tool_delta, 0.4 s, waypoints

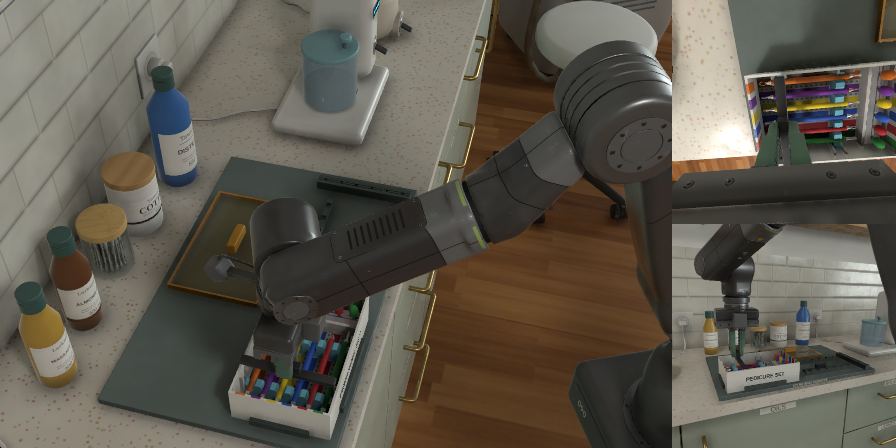R -61 909 671, -4 100 1, 27 0 96, 11. Base. Camera 1007, 0 70 71, 100 0 0

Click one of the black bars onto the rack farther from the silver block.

R500499508500500500489 B500500500
